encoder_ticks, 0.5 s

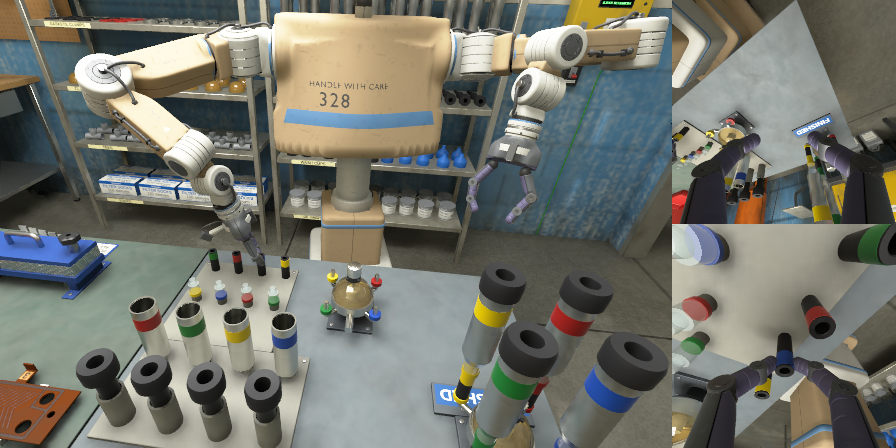R joints 82 55 -122 121 -44 -9 -51, 234 -248 804, -10 32 -94, -95 -30 0, 14, tips 0 -15 145, 0 16 146. L joints 109 57 -98 138 -72 -2 42, 343 249 1001, 27 -22 -94, 65 76 0, 54, tips 0 36 146, 0 -35 147. Torso joints 528. Base. Camera 950 -104 1357, -84 5 -54, 4 100 3
2981,2675,660,3429,1548,1947,1470,14,0,-15,145,0,16,146,3284,2692,928,3618,1230,2020,2524,54,0,36,146,0,-35,147,528,0,0,2048

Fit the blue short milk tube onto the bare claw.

3083,2682,715,3521,1458,1986,1630,0,0,21,120,0,-34,105,3284,2692,928,3617,1230,2020,2524,54,0,36,145,0,-36,147,528,0,0,2048
